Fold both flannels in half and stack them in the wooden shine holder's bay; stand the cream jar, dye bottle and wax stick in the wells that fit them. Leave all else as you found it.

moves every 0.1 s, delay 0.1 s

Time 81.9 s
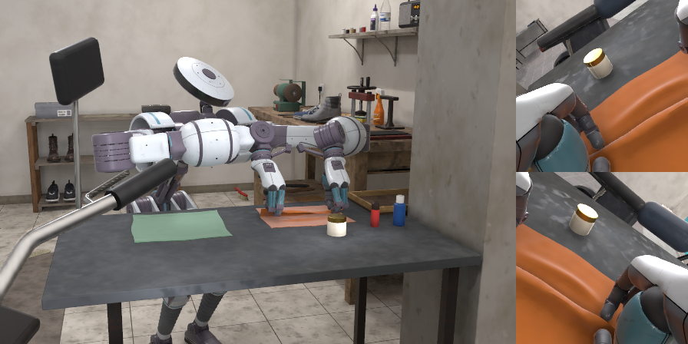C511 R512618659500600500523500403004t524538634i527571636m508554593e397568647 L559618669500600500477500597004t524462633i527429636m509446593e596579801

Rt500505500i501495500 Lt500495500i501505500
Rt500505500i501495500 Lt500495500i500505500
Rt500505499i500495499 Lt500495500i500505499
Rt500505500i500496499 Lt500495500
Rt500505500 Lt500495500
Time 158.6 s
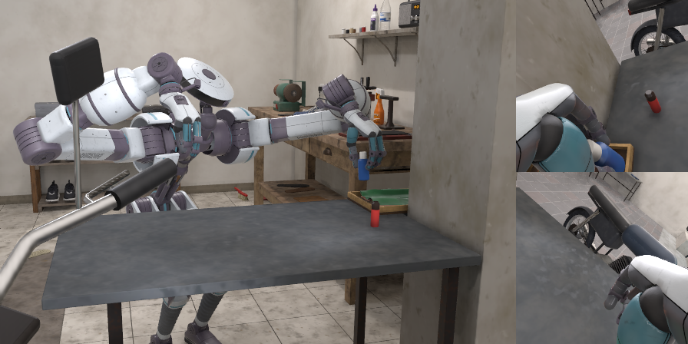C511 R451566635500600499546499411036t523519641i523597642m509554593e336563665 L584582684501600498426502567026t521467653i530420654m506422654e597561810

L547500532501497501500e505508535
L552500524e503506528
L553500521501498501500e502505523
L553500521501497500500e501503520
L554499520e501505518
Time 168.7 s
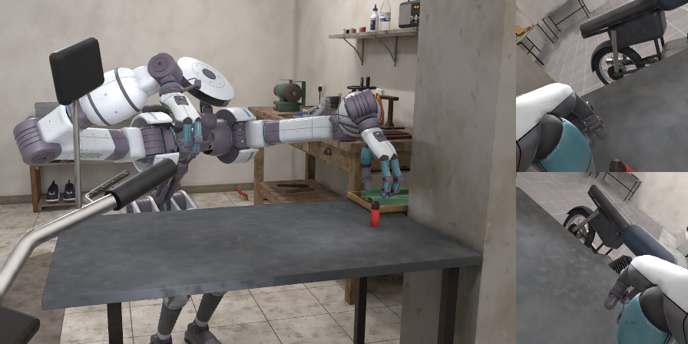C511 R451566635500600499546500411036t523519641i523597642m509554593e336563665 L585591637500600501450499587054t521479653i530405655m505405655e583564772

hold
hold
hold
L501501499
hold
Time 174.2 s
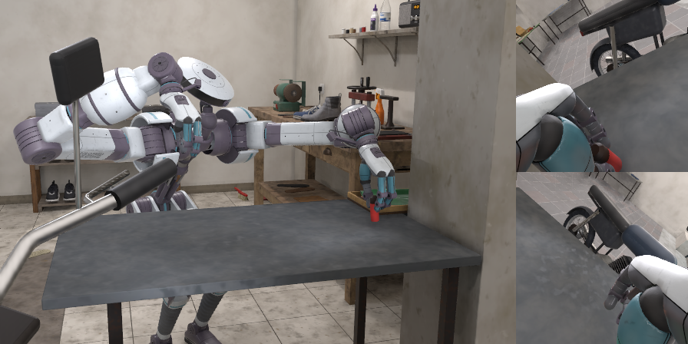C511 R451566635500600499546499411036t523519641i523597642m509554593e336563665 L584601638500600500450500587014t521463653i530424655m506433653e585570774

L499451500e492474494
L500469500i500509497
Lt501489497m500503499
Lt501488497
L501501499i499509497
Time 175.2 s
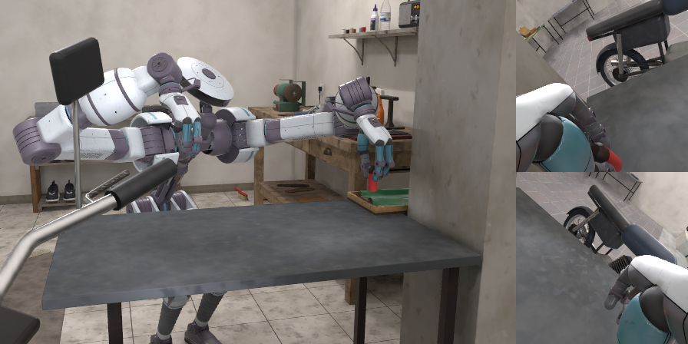C511 R451566635500600499546500411036t523519641i523597642m509554593e336563665 L583582647501600499448501586013t522462653i530424655m506434654e587561780

L494499556501496501500e517499547
L496500556501496501500e514500545
L504501556502495501500e513503548
L513500554502494501500e510502545
L526501548502494501500e508504543
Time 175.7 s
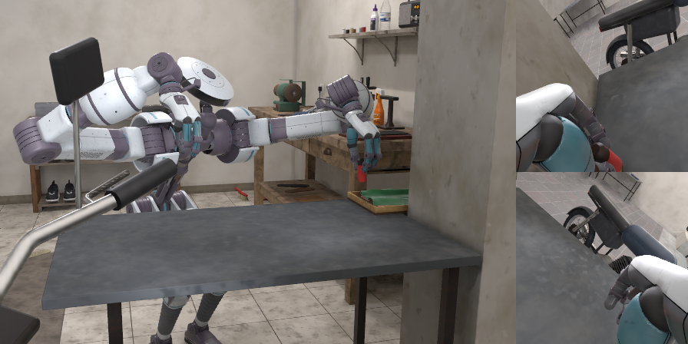C511 R451566635500600499546499411036t523519641i523597642m509554593e336563665 L581582677501600498442502581013t522462653i530424655m506434654e596561806

L536500541501493501500e506504541
L544501533501493501500e504505533
L549500526501494500500e503506527
Re500499500 L552500521501494500500e502505521
L552501519501494500500e501504518
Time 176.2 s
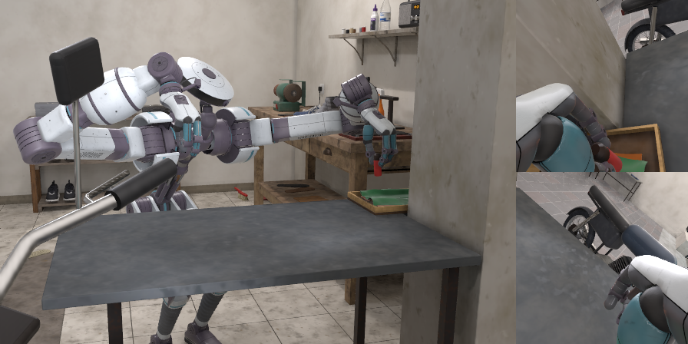C511 R451566635500600499546499411036t523519641i523597642m509554593e336564665 L603582699500600500432500573013t522462653i530424655m506434654e599565828

L552498519500494500500e500500518
L552501520500494500500
L553500519500493499500
L552501519500493499500
L552500519500494499500e500501508
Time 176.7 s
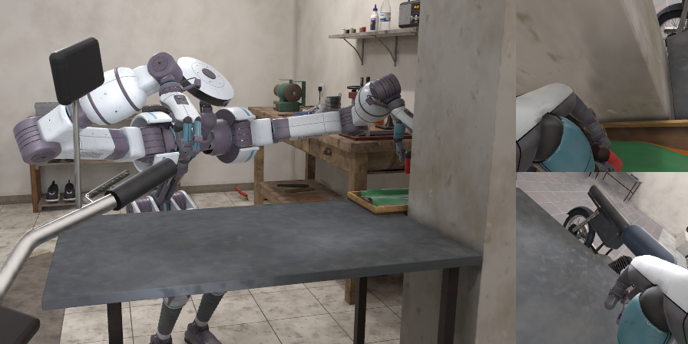C511 R451566635500600499546499411036t523519641i523597642m509554593e335563665 L628582708499600500425500566013t522462653i530424655m506434654e599566834

L552499520500494499500e500500506
L552499519500494499500e499499505
L552502519500494499500e500500501
L551504518499496499500e500501501
L549511518500497499500e500505501
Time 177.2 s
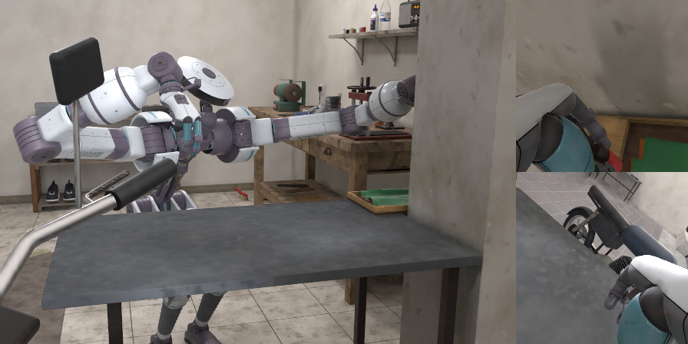C511 R451565635500600499546499411036t523519641i523597642m509554593e335562665 L656582718499600500418499557013t522462653i530424655m506434654e599566836

L542516515
L532523511
L518525506
L506524502
L500514500
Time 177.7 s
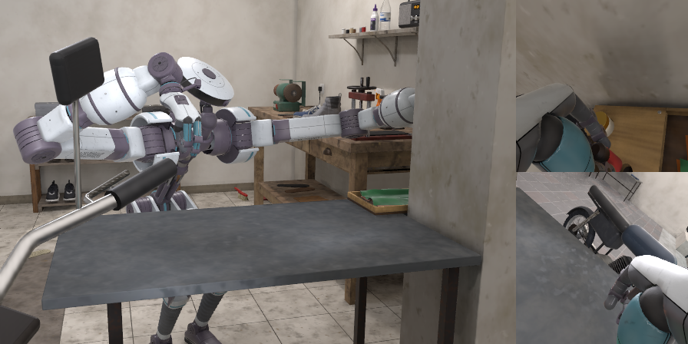C511 R451566635500600499546499411036t523519641i523597642m509554593e335563665 L676591726499600500416499555013t522462653i530424655m506434654e600570836

L499505500
hold
hold
L499505499
L499509499
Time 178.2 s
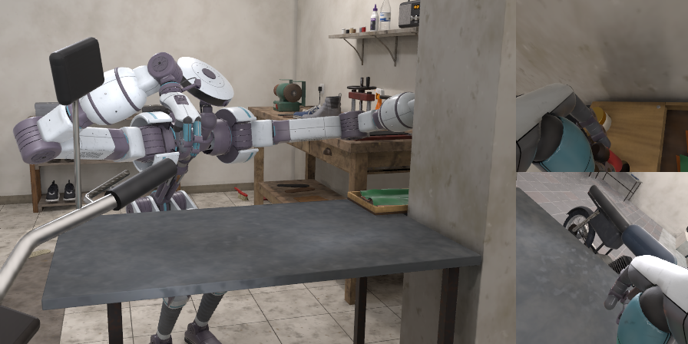C511 R451566635500600499546499411036t523519641i523597642m509554593e336563665 L676595726500600500416500555013t522462653i530424655m506434654e600572838

L499510499
L500507500
L500506500
L500506500
L500506499
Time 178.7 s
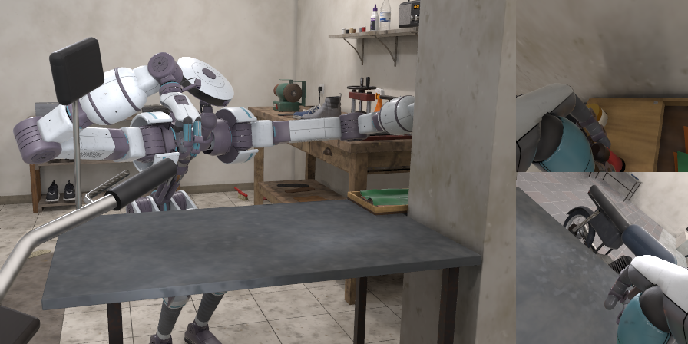C511 R451566635500600499546499411036t523519641i523597642m509554593e336563665 L675599726500600500416500555013t522462653i530424655m506434654e600573838

L500506499
L499507500i500511496m500502499e500499503
L499508500
L500508500
L500508500
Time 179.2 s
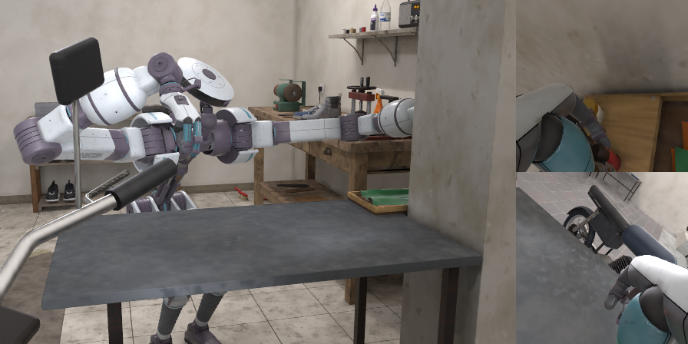C511 R451566635500600499546499411036t523519641i523597642m509554593e336563665 L675603725500600500416500555013t522462653i530424655m506434654e600574839

hold
hold
hold
Lt501491498i499508498m500501500
Lt500497499i500503499
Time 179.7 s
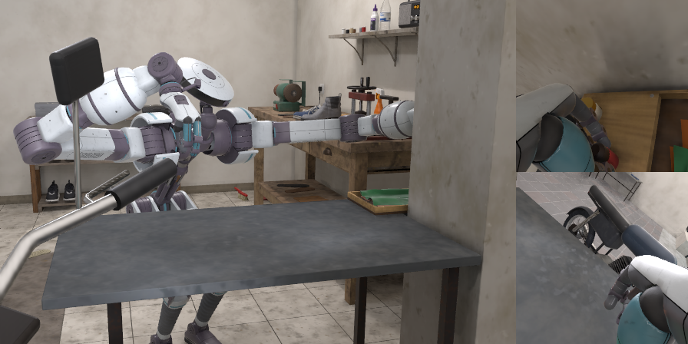C511 R451566635500600499546499411036t523519641i523597642m509554593e336563665 L675605725500600500416500555013t522462653i530424655m506434654e600575839

L500500500t500501500i500499500m500499500
hold
Lt500501500i500499500m500499500
Lt500501500m500498500
Lt500503500i500497500m500496500
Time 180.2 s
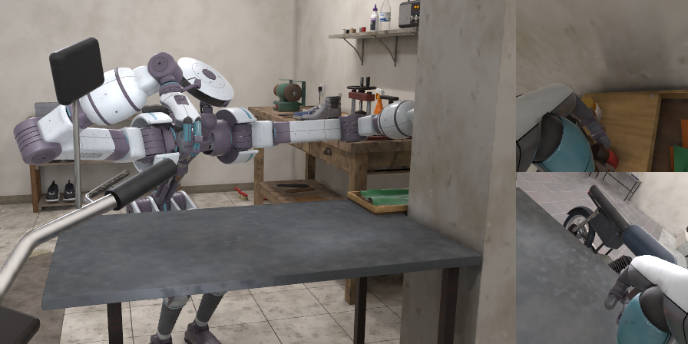C511 R451566635500600499546499411036t523519641i523597642m509554593e336563665 L675605725500600500416500555016t521464653i530422655m506433654e600575839

Lt500506500i500493500m500489500
Lt500509500i500489499m500484500
Lt500510500i499490499m500484500
L500499500t500506500i499495500m500488501
Lt500502500
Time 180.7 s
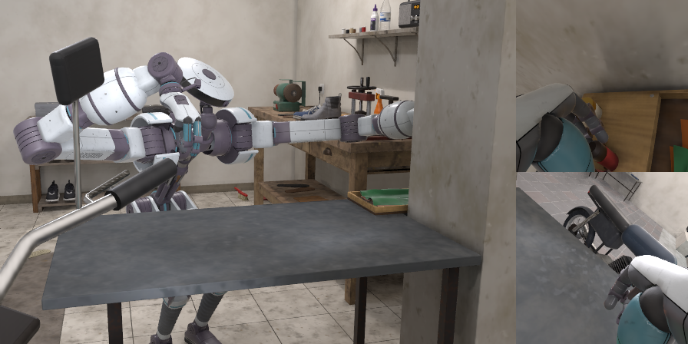C511 R451566635500600499546499411036t523519641i523597642m509554593e336563665 L675605725500600500416500555040t521474653i530411654m506415654e600575839

Lt500499500
Lt500495500m500502500
L500496500t500495500i500504500m500504500
L500492500t500497500i500502500m500501500
L500489500t501494499i500505499m500502499
L500488500t500499500i500502500m500501500
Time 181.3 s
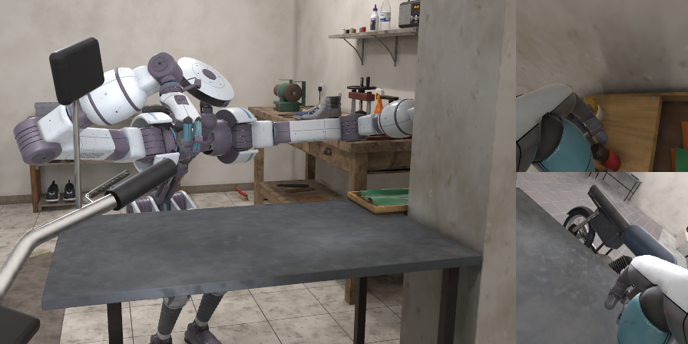C511 R451566635500600499546499411036t523519641i523597642m509554593e336563665 L675602725500600500416500555037t521470653i529413655m506414654e600574839

L500483500t500498500i500502500
L500478500t500494499i500504500m500503500
L500474499t500501500i501500500m500501500
L500474499500501500500i500499500m500499500e499488494
L496483496500507500500m500499500e499493497
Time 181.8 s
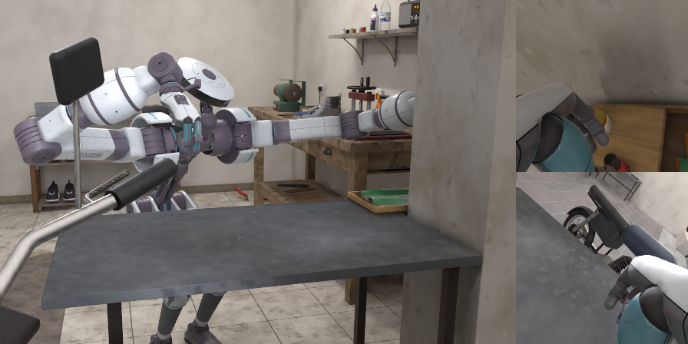C511 R451566635500600499546499411036t523519641i523597642m509554593e336563665 L675592725500600500416500555029t522466652i530416654m506416654e600571837

L492493491500514500500m500499500e499497499
L490501489500517500500
L490500488499518500500
L490499488499518500500
L490499489499518500500
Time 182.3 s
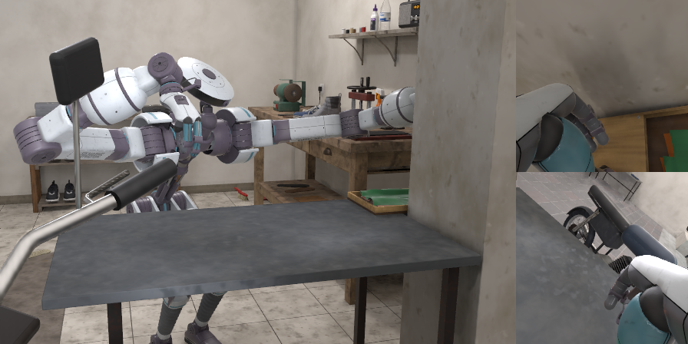C511 R451566635500600499546499411036t523519641i523597642m509554593e336563665 L670588720501600499436501577034t521469653i529415654m506415654e600570834

L490500489499517500500
L491500489499517500500
L490499489500518500500
L490499489500518500500
L489500489500517500500
